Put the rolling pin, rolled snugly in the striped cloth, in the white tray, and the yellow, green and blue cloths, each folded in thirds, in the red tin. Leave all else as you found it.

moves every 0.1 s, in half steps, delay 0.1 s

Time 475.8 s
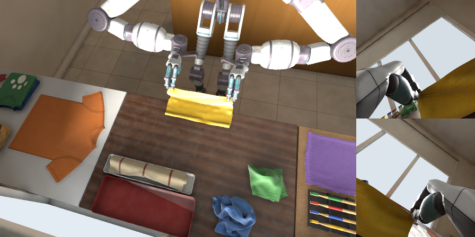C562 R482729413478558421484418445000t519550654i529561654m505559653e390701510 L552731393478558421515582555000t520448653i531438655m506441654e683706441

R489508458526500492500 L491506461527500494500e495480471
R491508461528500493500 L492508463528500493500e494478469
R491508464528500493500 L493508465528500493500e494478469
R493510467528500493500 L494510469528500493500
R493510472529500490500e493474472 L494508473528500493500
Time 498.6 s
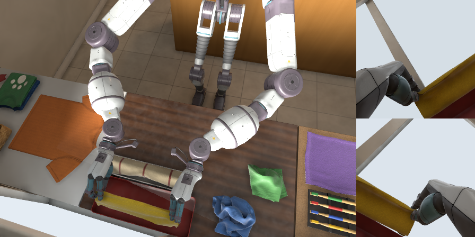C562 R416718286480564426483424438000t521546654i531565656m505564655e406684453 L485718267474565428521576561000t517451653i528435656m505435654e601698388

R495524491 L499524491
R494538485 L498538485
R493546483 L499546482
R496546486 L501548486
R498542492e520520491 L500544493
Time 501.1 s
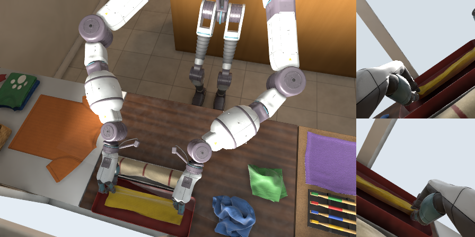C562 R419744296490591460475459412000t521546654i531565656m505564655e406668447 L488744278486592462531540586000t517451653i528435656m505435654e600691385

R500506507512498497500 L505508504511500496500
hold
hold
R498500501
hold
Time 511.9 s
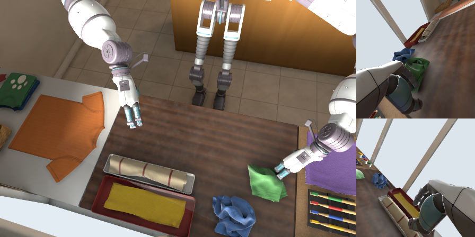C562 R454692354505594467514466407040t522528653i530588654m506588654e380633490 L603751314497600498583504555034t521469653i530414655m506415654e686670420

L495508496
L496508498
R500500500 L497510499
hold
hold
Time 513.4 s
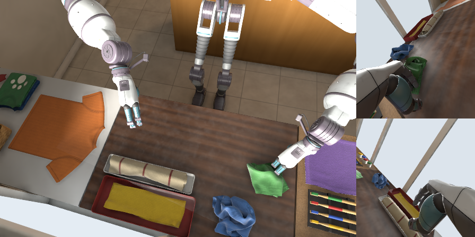C562 R454692354505594467514466407040t522528653i530588654m506588654e380633490 L602752324504600503575495566034t521469653i530415655m506415654e691666425

L505506576502478499500
L505506573502478499500
L506508570502480499500
L508508569500480500500
L506508570500480500500
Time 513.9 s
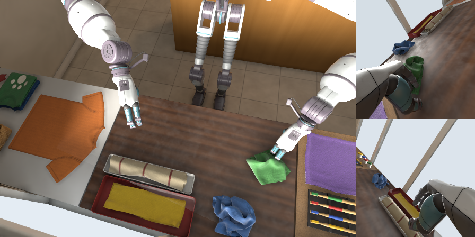C562 R454692354505594467514466407040t522528653i530588654m506588654e380633490 L603752340503600504562495578034t521469653i530415655m506415654e698661433

L506506570502480499500i500501500
L506506570502480499500
L507508568502482499500
L506508563500484500500i499501500
L507508560500486500500
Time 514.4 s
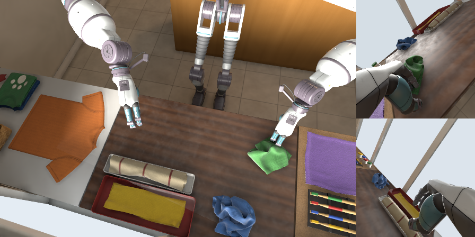C562 R454692354505594467514466407040t522528653i530588654m506588654e380633490 L605752356502600503548496588034t521469653i530415655m506415654e704657443

L506508559498486501500
L506508554498488501500
L506510550495490503500
L508510546492492502500i501501500
L509512543489494504500
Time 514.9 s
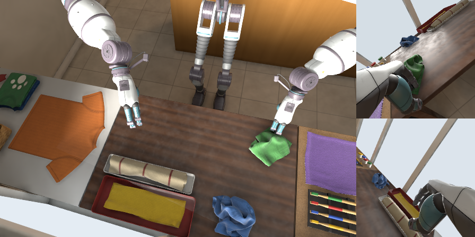C562 R453692354505594467514466407040t522528653i530588654m506588654e380633490 L606752370499600499537502593034t521469653i529415655m506415654e708651452

L509512539485494506500
L509514539481496507500
L509516539476496507500i500501499
L507518535473498509500
L506518534472498512500
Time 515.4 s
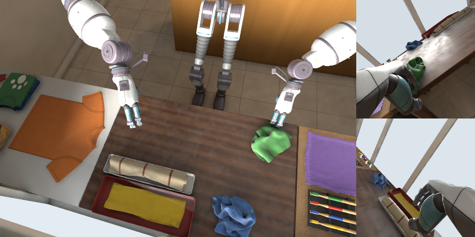C562 R454692354505594467514466407040t522528653i530588654m506588654e380633490 L608754378495598483533518593035t521469653i530414655m506414654e710648457

L504516528475498510500i500501500
L504514523483498507500
L501510513491500505500i500500501m500503500
Lm500504500
Lm500505499
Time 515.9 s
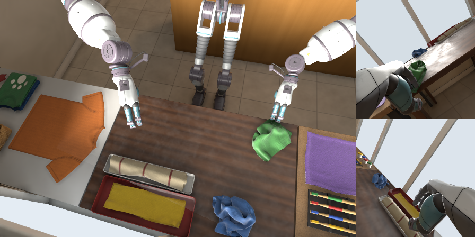C562 R454692354505594467514466407040t522528653i530588654m506588654e380633490 L608755383488593465529537588036t521469653i530415654m506412655e711647459

Lm500505499
Lm501506499
hold
hold
Lm500499500
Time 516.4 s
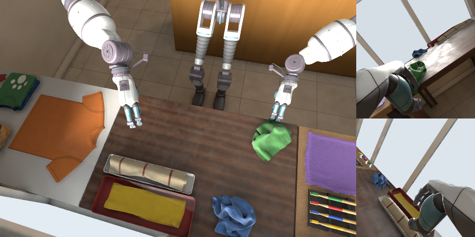C562 R454692354505594467514466407040t522528653i530588654m506588654e380633490 L608755383488593464529538588033t521469653i530414655m506417654e711647459

Lm499497501
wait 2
Li500501499m500498500
hold
L500506500496500500500
L501506502490500503500i500502500
L499508503482500506500m500498501
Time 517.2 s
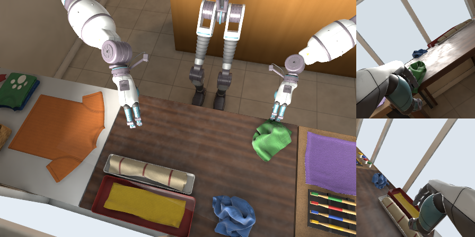C562 R454692354505594467514466407040t522528653i530588654m506588654e380633490 L608756383487592462529540587034t521469653i530414654m506416654e711648459

L499508503476500507500m500497501
L501508502473500509500
L501508502471500510500
L499508503469500511500
L498510501469500511500i500499500m501500500
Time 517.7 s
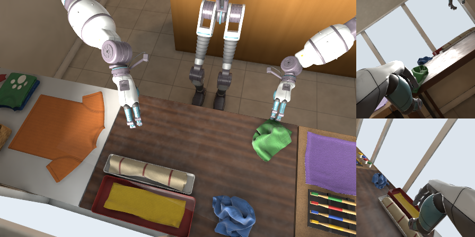C562 R454691354505594467514466407040t522528653i530588654m506588654e380633490 L608757382481581444525559577034t521469653i530416654m506413655e710653457

L499510498468500512500m500501500
L499510498467498510500
L497510499468498509500e482554476
L497508499474498508500m500501500e481548479
L498504497482498506500e488530484
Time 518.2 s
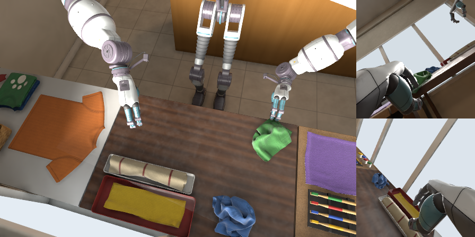C562 R454691354505594467514466407040t522528653i530588654m506588654e380633490 L608758382476561424519579558035t521469653i530415654m506414655e707664452

L500504500
hold
L498500501500500500500
hold
L500500500t500498500i500501500m500503500
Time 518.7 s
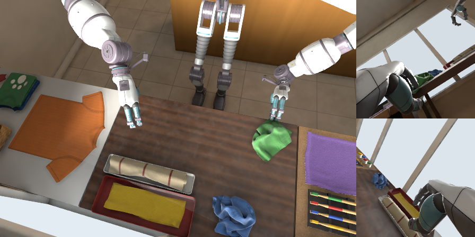C562 R454691354505594467514466407040t522528653i530588654m506588654e380633490 L607758381475556421517583554034t521469653i530415654m506415655e705669450

L502498499t500495500i500504500m500505500
L501496497m500506500
L498494497502500499500t500495500i500504500m500506500
L498494497t500496500i500504500m500506500
L500494496502500499500t500496500i500504500m500506500
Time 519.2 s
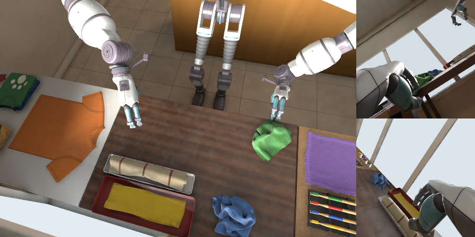C562 R454692354505594467514466407040t522528653i530588654m506588654e380633490 L607757381475557422517582554021t521463653i530420654m506423655e705667451

L500494496503500501500t500496500i500504500m500506500
L500494496504500500500t500496500i500504500m500506500
L498494497t500496500i500504500m500506499
L500494496505500497500t500495500i500504500m500506499
L500494496506500499500t500495500i500504500m500506499
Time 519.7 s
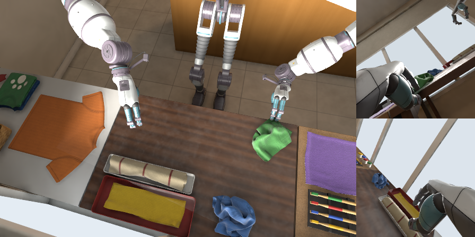C562 R454692354505594467514466407040t522528653i530588654m506588654e380633490 L607756380476559423517581556010t522458653i530426654m506430655e706666451

L500494496506500499500t500495500i500504500m500506500
Lt500495500i500505500m500505500
L499498498502500499500t500495500i500505500m500506500
Lt500494500i500505500m500502499
L500502500t500493500i500506500
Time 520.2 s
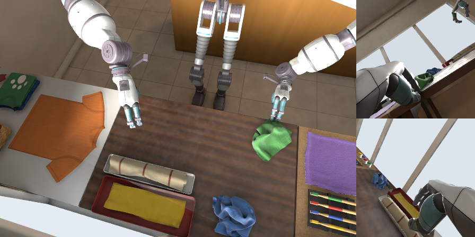C562 R454692354505594467514466407040t522528653i530588654m506588654e380633490 L607755379476562425518579559000t522453654i530431655m505435656e707664452

Lt500496499i500507500
Lt500495499i500507499m500503499
Lt501483494i499511495m501507497
Lt502471489i499517492m501511495
Lt504464485i499521490m501513494
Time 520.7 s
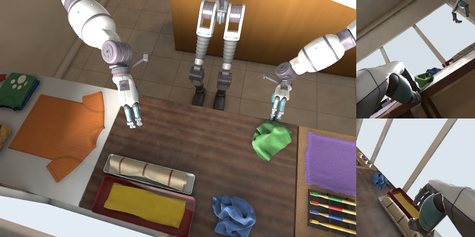C562 R454692354505594467514466407040t522528653i530588654m506588654e380633490 L607755379476562425518579559000t521452655i530434656m506435655e707663452

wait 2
Lt506466486
hold
L499500498
R503498501497498499500 L496482489504498500500
R504498502 L492458479508498498500
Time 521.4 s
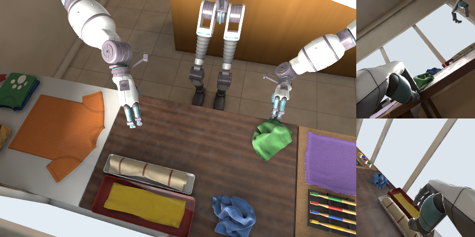C562 R454692354505594466514466407040t522528653i530588654m506588654e380633490 L607754379477562425519578559000t519451654i525432655m504437655e707663452

R505496504497496499500 L490436471510498497500
R505494504497496499500 L487428470510496497500
R505494504496496500500 L489432474510496497500
R504498502497498499500 L492446479508498498500
L497468488504498500500
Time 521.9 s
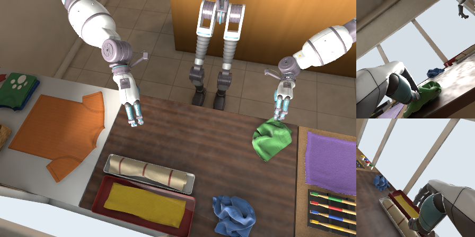C562 R455690355506593464517463409040t522528653i530588654m506588654e380633491 L605740373481569430519573566000t520450654i525432655m505438655e709654455

L499488494
L499500498500500500500
hold
hold
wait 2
R502496503498502492500 L493480488504498500500
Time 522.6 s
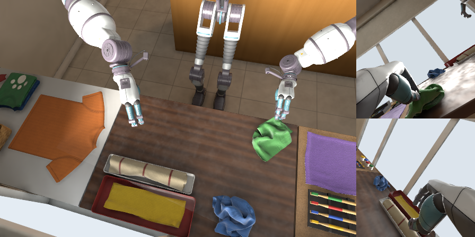C562 R455690355507593464517463409040t522528653i530588654m506588654e380634491 L604737372481570431519572567000t520450654i525432655m505439654e710652456

R505492504497506483500 L486458476508494498500
R507492508498508476500 L477436467511492498500
R508492509497510471500 L473430465512492497500
R508490509498510469500 L470420460515492498500
R509490508499512466500 L470414455517490497500
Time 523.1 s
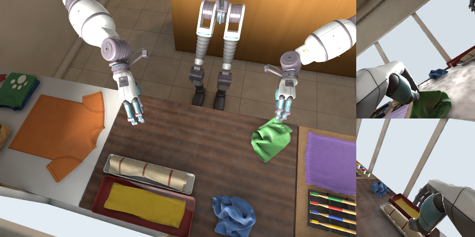C562 R457689356519590462506460409040t522528653i530588654m506588654e379637495 L601727366485575435516567573000t520450654i525432655m505439654e710650456

R512488509498512464500 L467410454516488495500
R513490511496512465500e496526521 L464408454514488496500
R511490512496512465500 L463410456512488497500
R513490511497512467500 L463410459511488498500
R516494512497510467500 L462414462511488498500e467514431
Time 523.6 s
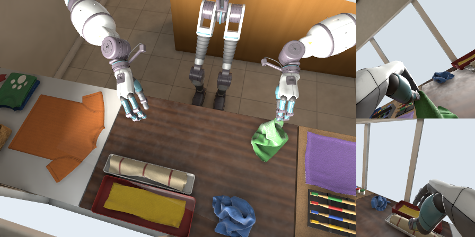C562 R461685358540581457485459410040t522528653i530588654m506588654e377643500 L592705355492583445511556582000t520450654i525432655m505439654e707652448

R518492511495510468500 L459410461509486499500
R519492510496510470500 L454406460507484500500i504524490
R522490510495510471500 L446404462507484500500
R525492511495508471500 L445408465506484499500
R525492511494508469500 L443406466506482499500e414502390
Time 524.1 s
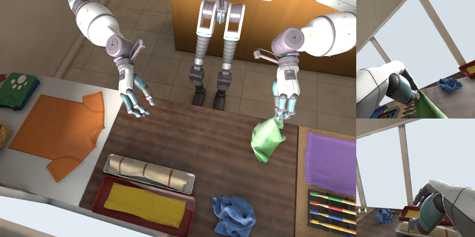C562 R467682361557565450465464414040t522528653i530588654m506588654e377654505 L580680345499588452500548588000t520450654i525432655m505439654e692656423

R528492512494508469500 L440404468506482499500e404490389
R528492512494510469500 L440404468506482499500e401480396
R528494512495508471500 L441406469504482500500e397476405
R528492509495508471500 L442404471503482501500e398466416
R528496509496508472500 L447408475503482501500e402460427
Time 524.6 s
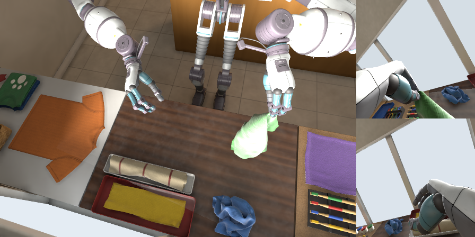C562 R474678364568546443450471418040t522528653i530588654m506588654e378665505 L566656338506590457487543589000t520450654i525432656m505439654e667651398

R528496509497508474500 L451412480503484501500e407456438
R527496507495508475500 L456414484502484499500e421438451
R526498506496508477500 L459416489500484500500e437406467
R526498506496506477500 L464418490499486498500e454378485
R524496505497506479500e508524493 L468420493498486501500e465368499
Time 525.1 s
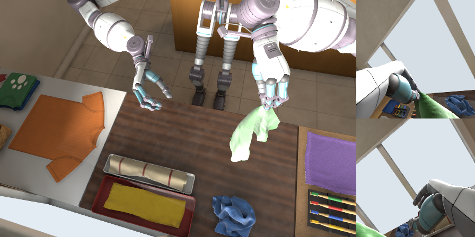C562 R480677365572530437440480422040t522528653i530588654m506588654e380674504 L556637334511591460476541588000t520450654i525432656m505439654e651639388

R526502506497506479500e516546488 L471424494500486500500e465370507
R528496505497506479500e524566489 L468414493498486501500e457368513
R530506504498506476500e532588488 L465416492500486500500e453376518
R529498502496508477500e536586491 L465410492498486501500e448382523
R527500503495508480500e540584493 L467420496500486500500e448398523
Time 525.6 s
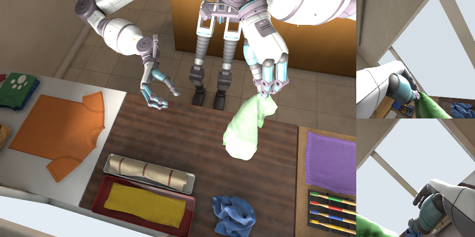C562 R487676366573514433434491426040t522528653i530588654m506588654e385687501 L548616332517591462465542584000t520450654i525432656m505439654e641606390

R525500504496506481500e540574493 L472428495500488500500e453414523
R522502501498504485500e535564496 L477440497500490500500e459432521
R517500502497504488500e532554495 L484452496498492501500e467446519
R512500500498502492500e524540498 L489468497e477464513
R507500500 L495484499
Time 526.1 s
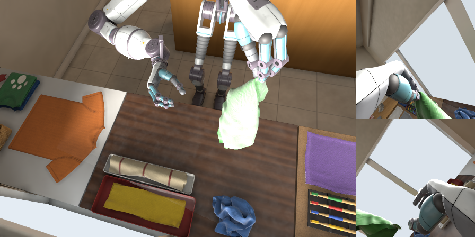C562 R492675366571502429429499429040t522528653i530588654m506588654e394704500 L541599331521591464456542580000t520450654i525432656m505439654e629585395

R502500499 L500496500500500500500
hold
hold
hold
hold
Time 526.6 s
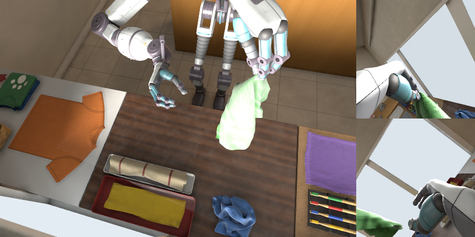C562 R493675366570500429429500430040t522528653i530588654m506588654e395707500 L541597331521591464456542579000t520450654i525432656m505439654e628583396

hold
hold
hold
hold
hold
